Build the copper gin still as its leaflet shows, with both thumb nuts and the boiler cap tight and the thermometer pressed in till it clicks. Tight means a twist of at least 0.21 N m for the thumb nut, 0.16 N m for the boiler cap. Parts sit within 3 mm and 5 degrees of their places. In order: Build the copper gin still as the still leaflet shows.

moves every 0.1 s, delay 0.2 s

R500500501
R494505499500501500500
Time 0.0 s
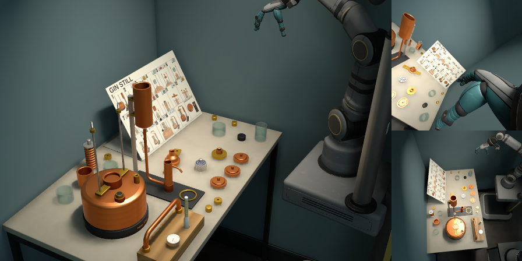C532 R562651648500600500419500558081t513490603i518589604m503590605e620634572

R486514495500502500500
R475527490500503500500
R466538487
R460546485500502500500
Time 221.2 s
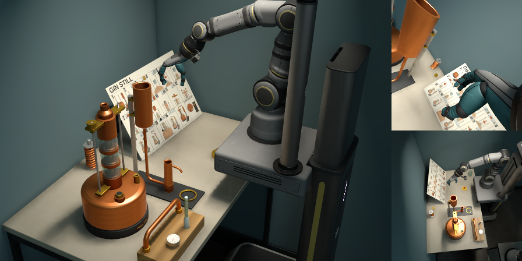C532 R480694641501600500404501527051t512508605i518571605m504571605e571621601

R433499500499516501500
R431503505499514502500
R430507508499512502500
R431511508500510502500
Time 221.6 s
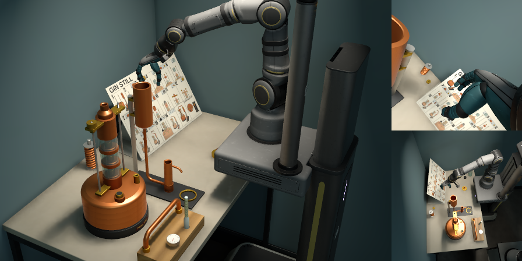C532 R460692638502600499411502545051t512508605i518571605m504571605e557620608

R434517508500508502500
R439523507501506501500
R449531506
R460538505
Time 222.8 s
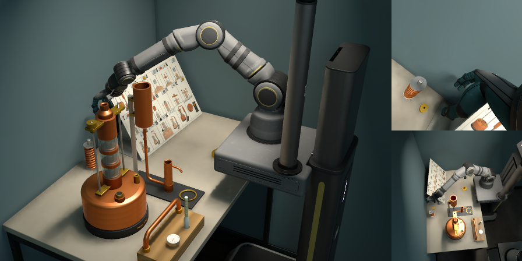C532 R419730643500600499419501558051t512508605i518571605m504571605e513647629

R499567501
R500561501500502500500
R500548501
R500535500500501501500
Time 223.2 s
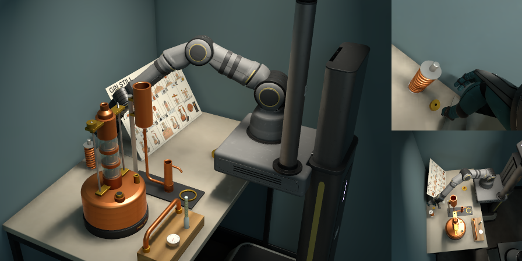C532 R418753643500600499421501561051t512508605i518571605m504571605e505659627

R500522501
R501513500500501500500
hold
R501502501
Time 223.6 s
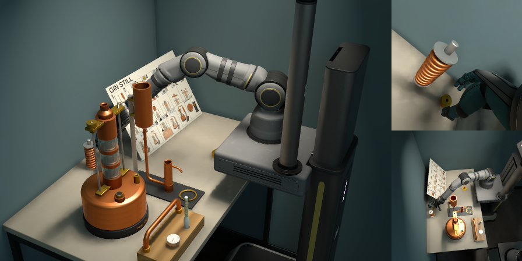C532 R418765643500600499421501562051t512508605i518571605m504571605e501668625

hold
hold
R501510501t500503500i500497500m500497500
R502519501t500508500i500492500m500492500
R502519501t500512500i500488500m500488500
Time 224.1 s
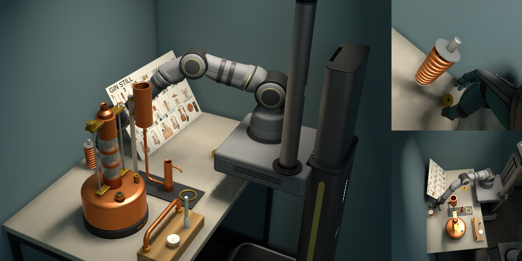C532 R418766643500600499422501562051t512508605i518571605m504571605e501669625

Rt500511500i500488500m500488500
R501504500t500511500i500488500m500488500
Rt500510500i500494500m500495500
Rt500503500i500494500m500497500
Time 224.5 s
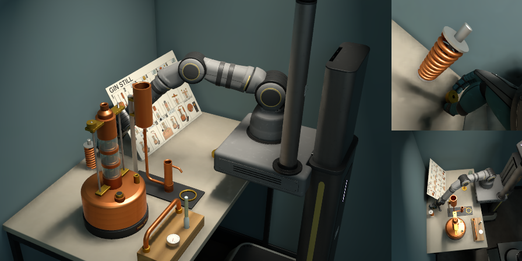C532 R418771643500600499422501562030t512517605i518561605m504560605e500673624

Rt500503499i500497499m500498499
Rt501507497i500494498m500497498
Rt501511496i500493497m500496498
Rt501511497
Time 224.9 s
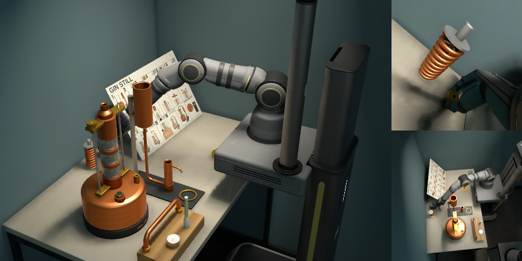C532 R418772643500600499422501562023t512520605i518556606m503556606e500673624

Rt501512497i499493498m500495499
Rt501511498
hold
hold
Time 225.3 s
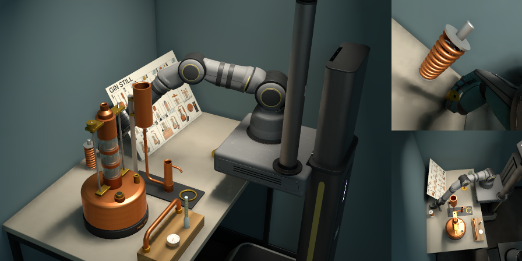C532 R419772643500600499422501562021t513521604i518555605m503556605e500673624

hold
R500486501500498501500
R500471501500496501500e508477507
R500454501500493500500e513467514
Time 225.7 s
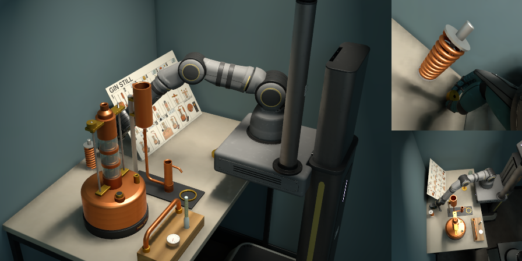C532 R419772643500600499422501562021t513521604i517555605m503555605e500673624

R501444500500491500500
R501436498500490500500
R501431495500489500500
R500428493500489500500
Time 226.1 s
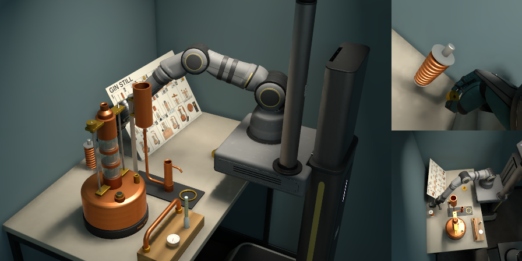C532 R418762643500600499419500558021t513521604i517555605m503555605e503664627

R500427491500490499500
R500427488500490499500
R501427485499491499500
R503429480499491500500e523476505
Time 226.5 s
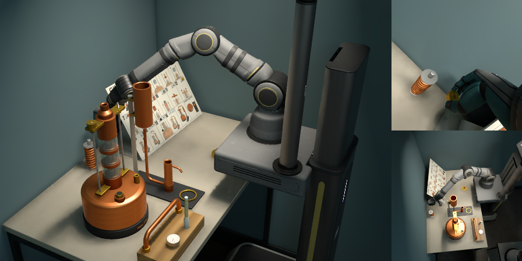C532 R418737641499600500412500547021t513521604i517555605m503555605e511651631

R505431474499492500500
R508435467500492500500
R511439460500493500500
R514445454500494499500
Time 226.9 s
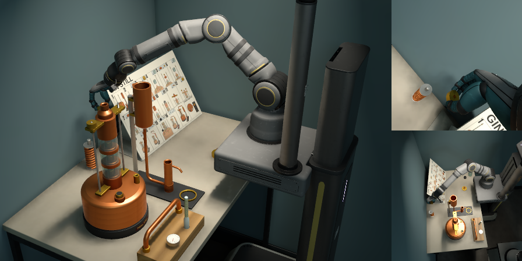C532 R419714635500600499407500538021t513521604i517555605m503555605e519642632

R516450450500495499500
R518454446500495499500
R520458443499496500500t500511497
R522461442499496500500
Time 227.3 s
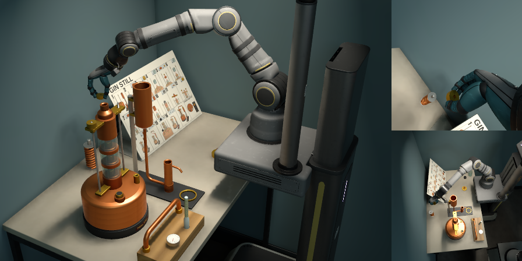C532 R422697623500600499405500532021t513521604i517555605m503555605e525635627

R523463441499496500500
R525464441500494500500
R527466442500493499500
R531472446500491499500
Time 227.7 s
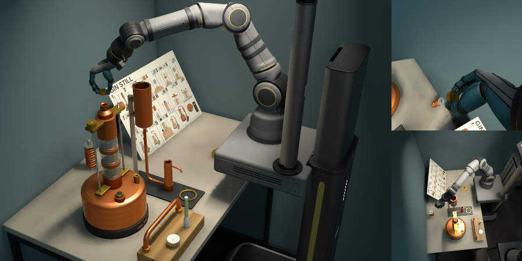C532 R429681601500600499404500526021t512521604i517555605m503555606e531629620

R532479451500490499500e517491490
R528489462500490500500
R521497474500491500500
R512502485500493500500
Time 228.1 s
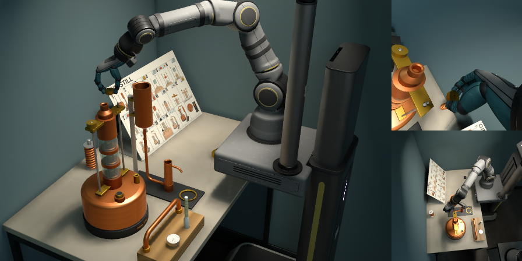C532 R437672585500600499402500519021t512521604i517555605m503555606e536626614

R506504493
hold
R501501500499499500500
hold
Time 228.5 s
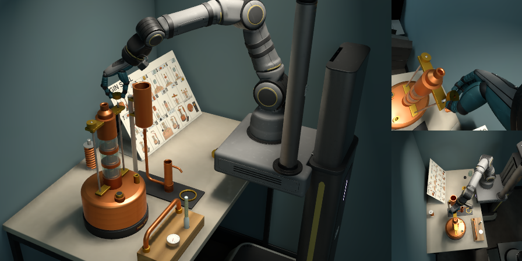C532 R444672575500600500400500509021t512521604i517555605m503555606e539624613

hold
hold
hold
hold
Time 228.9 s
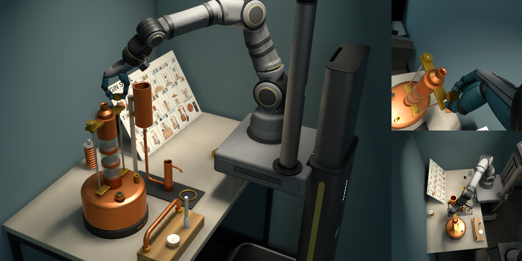C532 R444672575500600499400500508021t512521604i517555605m503555606e540624613

R500499502
hold
hold
R500499502
hold
hold
Rt502511498
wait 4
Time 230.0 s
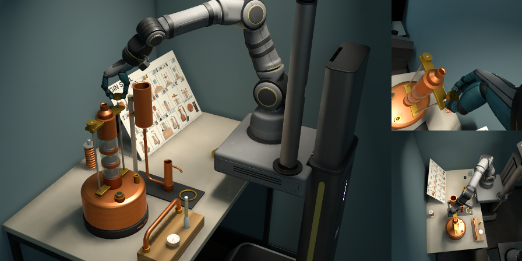C532 R444672575500600499400500508021t513521604i517555605m503555606e540624613

Rt500511497i500494499
hold
hold
hold
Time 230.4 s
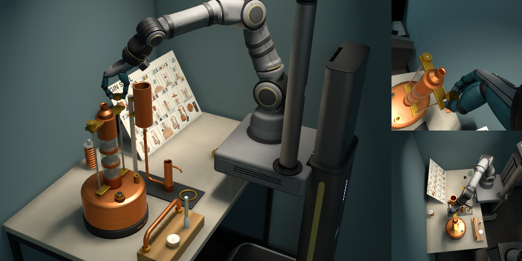C532 R444672575500600499400500508021t513521605i517555605m503555605e540624613

R499501501
R499503502
R499505502
R500507502
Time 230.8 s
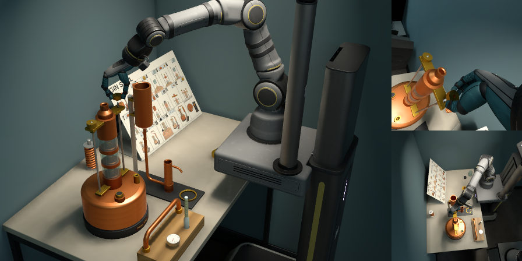C532 R444672575500600499400500508021t513521604i518555606m503555606e540624613

R500508501
R500507501
R500505501
hold
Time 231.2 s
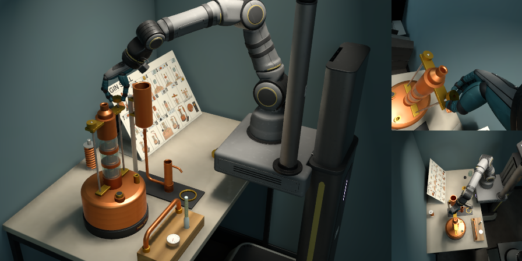C532 R444674575500600499400500508021t513521604i518555606m503555606e539624613

hold
hold
hold
R500501501
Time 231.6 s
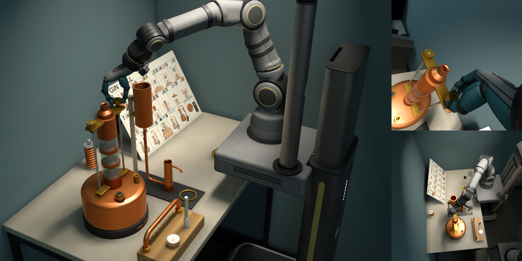C532 R444676575500600499400500508021t513521604i518555606m503555606e539624613

R500503501
R500505501
R500506501500502500500
R500504501500512500500
R500502501500523500500
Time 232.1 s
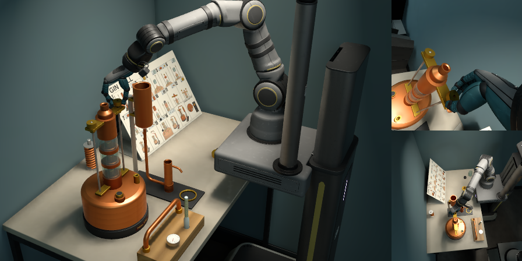C532 R444677575500600499400500508021t513521604i518555606m503555606e539624613

R500501502500532500500
R500501502500533500500
R500500502500525500500
hold
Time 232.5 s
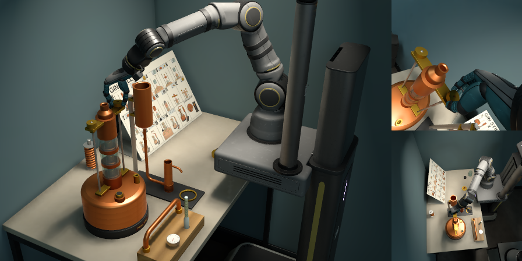C532 R444678575500600499405501532021t512521604i518555606m503555606e537625611

hold
hold
hold
R499500503t502508498i500496499m500497499
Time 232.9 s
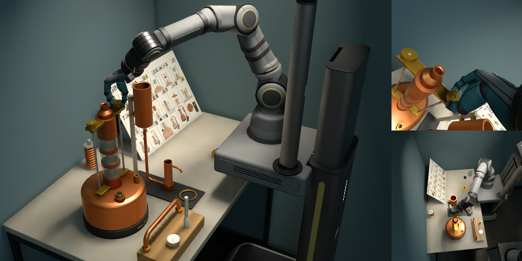C532 R444678575500600499412500548021t512521604i518555606m503555606e534627609

R498500504t501503500i500498500m500499500
R497501505t500499500i500501500m500501500
R495501505i500502500m500502500
R494501505t500499500i500503500m500503500
R493501504i500503500m500503500
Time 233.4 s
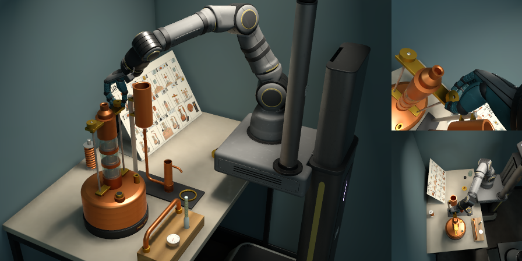C532 R443678576500600499412500548024t512518605i518555606m503555606e533627609

R485501497t500498500i500507500m500507500
R477501491t500496499i500510500m500509500
R473501498t501498499i500508500
R476501511
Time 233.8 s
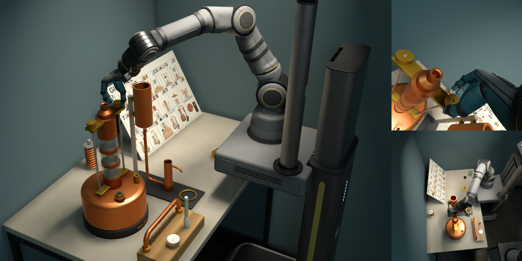C532 R441678576500600499412501548038t511510605i518560606m503561606e531628609

R491500526t501502500
R506499533
R520499528t496503500
R527500516t492499500
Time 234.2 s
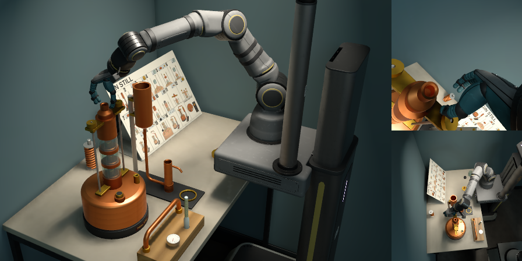C532 R434678578500600499412501548045t520509604i518567606m503566606e526631609

R525501494t490492501e516492501
R513501474t491489501
R495501469t493492500
R481500472t498493500
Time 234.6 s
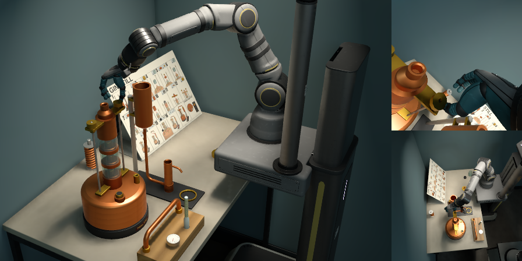C532 R440678583500600499412500548039t514515604i518567606m503567606e534627611

R476500488t504497500
R477500507t507503501
R490500525t507507501
R504500534t503510501
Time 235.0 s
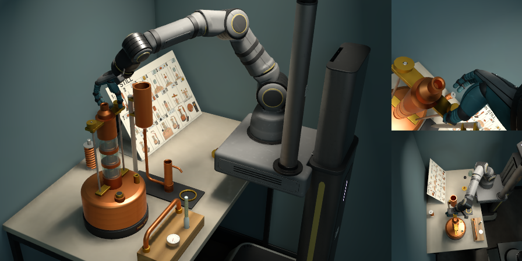C532 R436678575500600499412501548052t508502604i518567606m503567606e527631609

R518500529t498512500
R526500518t491512500
R522500501t481512500
R513500487t475508501
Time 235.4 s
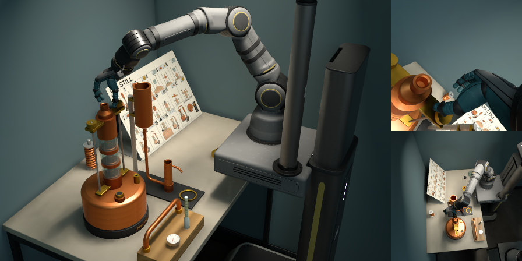C532 R437678581500600498412501548047t533507603i518567606m503567606e529629611

R496501480t474508500
R480501479t484509499
R474501491t490509498
R476501509t498511499
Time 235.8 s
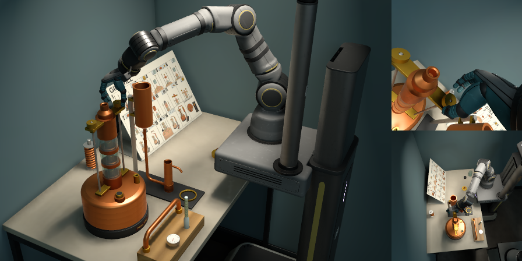C532 R440678577500600499412501548045t509509604i518567606m503567606e532628610

R488501527t500513499
R503500537t499514499
R519500532
R528500517t490502499
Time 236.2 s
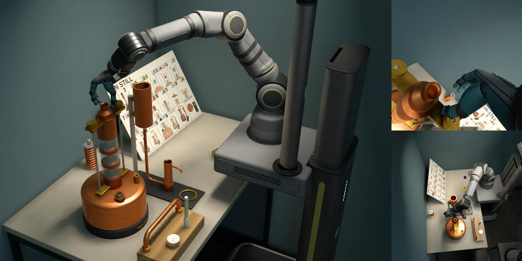C532 R434678576500600499412501548044t514510604i518567606m503567606e525632609

R522499492t500495501e515492501
R510500475t504493502
R493500471t505493502
R481500474t505495501
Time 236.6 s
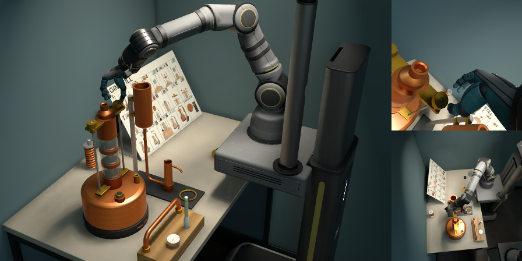C532 R441678582500600499412500548036t508518603i518567606m503567606e534627612

R474500488t510498501
R475501507t512506501
R489501526t507507500
R506499534t504505499
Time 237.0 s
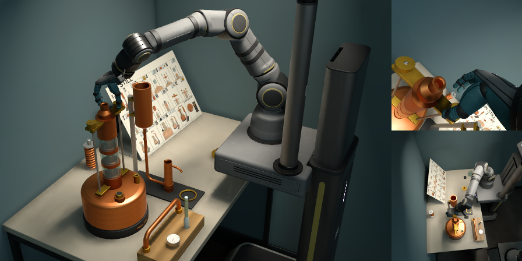C532 R436678574500600499412501548047t512507605i518567606m503567606e526631609

R520499527t499504499
R527500516t495500500
R524501494t491493501
R514501475t492488502
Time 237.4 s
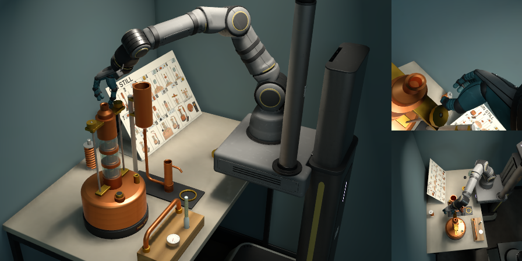C532 R436678583500600499413500548032t524522603i518567606m503567606e529629612

R496502467t492486501
R482501470t498486501
R475501485t506490501
R476501505t510500502
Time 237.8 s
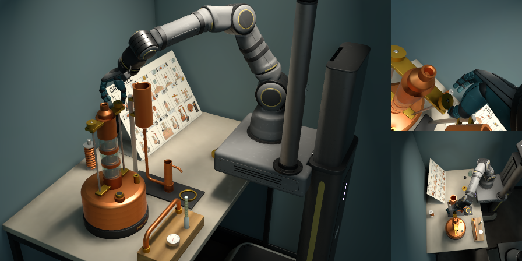C532 R440678578500600499412501548043t502511603i518567606m503567606e532628611

R489501525t509506501
R504500534t506509501
R518500529t500512500
R526501518t494512500e527485508
